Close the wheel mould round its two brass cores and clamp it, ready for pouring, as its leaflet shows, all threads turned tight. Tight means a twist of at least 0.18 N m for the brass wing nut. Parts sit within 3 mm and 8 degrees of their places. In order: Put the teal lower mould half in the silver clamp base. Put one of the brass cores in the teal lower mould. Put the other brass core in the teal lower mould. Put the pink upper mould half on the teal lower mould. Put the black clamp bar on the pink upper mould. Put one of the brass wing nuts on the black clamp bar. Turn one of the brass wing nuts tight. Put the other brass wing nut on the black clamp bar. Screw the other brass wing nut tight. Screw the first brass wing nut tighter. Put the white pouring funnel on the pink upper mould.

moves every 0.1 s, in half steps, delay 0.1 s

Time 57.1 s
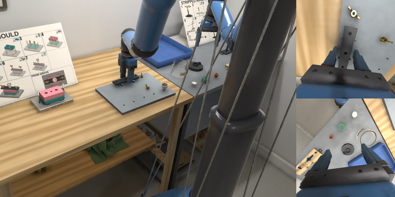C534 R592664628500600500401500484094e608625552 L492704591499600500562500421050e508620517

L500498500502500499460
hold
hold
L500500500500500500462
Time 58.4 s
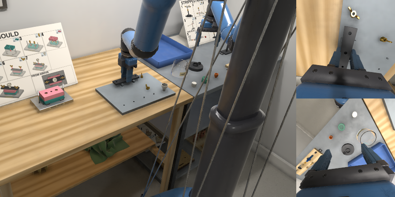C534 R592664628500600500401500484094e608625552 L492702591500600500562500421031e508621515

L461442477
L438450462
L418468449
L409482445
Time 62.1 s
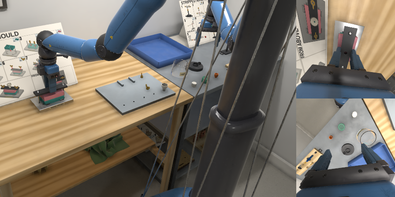C534 R592664628500600500401500484094e608625552 L412695542500600500564500423031e478617501

L500508500
L500504500
hold
hold
L502502499499500498510
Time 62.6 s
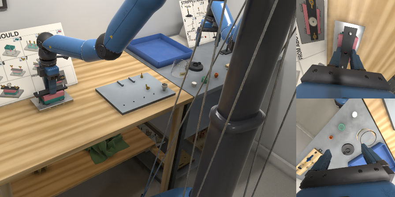C534 R592664628500600500401500484094e608625552 L411696542500600500564500423031e478617501

hold
hold
hold
L500502500500500500500
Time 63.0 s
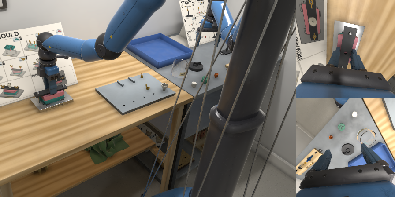C534 R592664628500600500401500484094e608625552 L412696542500600500564500423041e477617501

hold
hold
hold
L502486499
L505472502500504500486
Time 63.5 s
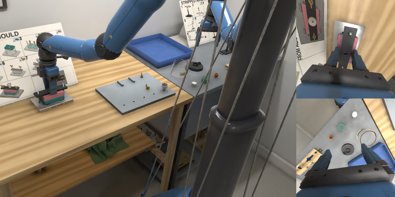C534 R592664628500600500401500484094e608625552 L412695542500600500564500423041e478617501

L526466516500518500500
L554468531500532500500
L574480545500544500500
L588492554500552500500
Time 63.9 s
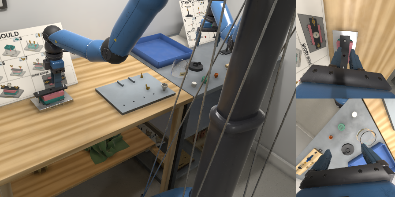C534 R592664628500600500401500484094e608625552 L422689548500600500545500411027e486621500

L591498557500556500500
L591500555500560500500
L591502555499562498500
L591502555499564498500
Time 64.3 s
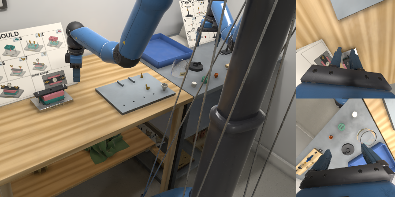C534 R592664628500600500401500484094e608625552 L442689561499600500501500400027e495624501

L589502556502566499500
L590502553502566499500
L591500555500566500500
L591500555499568498500
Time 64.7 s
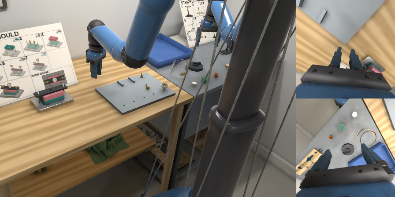C534 R592664628500600500401500484094e608625552 L462689574499600500451499413027e502624504

L589502556499566498500
L589502556502566499500
L591500555502564499500
L591500555499562498500
